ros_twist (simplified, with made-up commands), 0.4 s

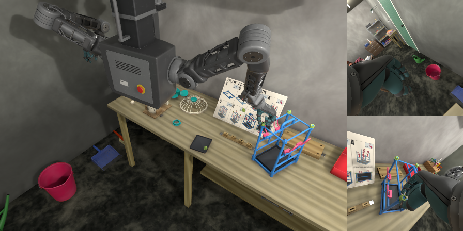R 255 -566 296, 0 1 -100, 53 -85 -1, 20, tips 15 30 124, 24 64 125, 6 65 126, -10 40 66. L 113 522 453, -1 1 -100, 95 -30 -1, 26, tips 15 -26 124, 24 -68 126, 6 -67 125, -10 -40 66. Base. Camera -733 -682 1078, 64 44 -63, 55 -84 -3

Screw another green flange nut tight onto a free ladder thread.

right_twist: {linear: {x: 0.002, y: 0.002, z: -0.002}, angular: {x: 0.00, y: 0.00, z: -0.18}}
right_gripper: {position: 0.011}
right_thumb: {thumb_x: 0.002, thumb_y: 0.001, thumb_z: -0.002}
right_index: {index_x: 0.001, index_y: 0.000, index_z: 0.001}
right_middle: {middle_x: 0.000, middle_y: -0.005, middle_z: -0.002}
right_ring: {ring_x: 0.000, ring_y: 0.000, ring_z: 0.000}
left_twist: {linear: {x: 0.000, y: 0.000, z: 0.000}, angular: {x: 0.00, y: 0.00, z: 0.00}}
left_gripper: {position: 0.027}
left_thumb: {thumb_x: 0.000, thumb_y: 0.000, thumb_z: 0.000}
left_index: {index_x: 0.000, index_y: 0.000, index_z: 0.000}
left_middle: {middle_x: 0.000, middle_y: 0.000, middle_z: 0.000}
left_ring: {ring_x: 0.000, ring_y: 0.000, ring_z: 0.000}
cmd_vel: {linear: {x: 0.000, y: 0.000}, angular: {z: 0.000}}
